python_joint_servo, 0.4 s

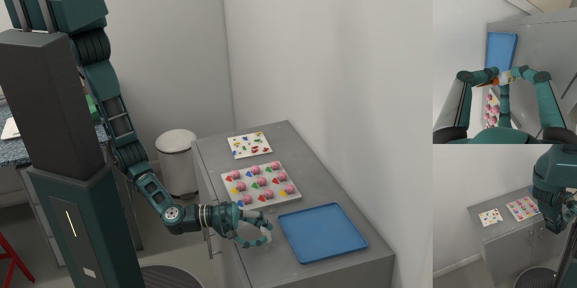R joints 119 16 64 107 -53 85, 5 -541 80, 45 -72 -53, -5 57 -82, 26, tips 0 -21 152, 18 10 152, -20 11 153. Torso joints 706. Base. Camera -816 -923 943, 72 44 -53, 46 -88 -11
arm.servo_j([2.069, 0.280, 1.121, 1.859, -0.926, 1.484])
arm.gripper.move(0.026)
arm.move_thumb(0.000, -0.021, 0.152)
arm.move_index(0.018, 0.010, 0.152)
arm.move_middle(-0.020, 0.011, 0.153)
torso.move(0.706)
base.move(0.000, 0.000, 0.000)

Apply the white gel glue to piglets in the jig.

arm.servo_j([1.927, 0.110, 1.501, 1.597, -1.005, 1.103])
arm.gripper.move(0.012)
arm.move_thumb(0.000, -0.018, 0.151)
arm.move_index(0.014, 0.009, 0.151)
arm.move_middle(-0.014, 0.006, 0.150)
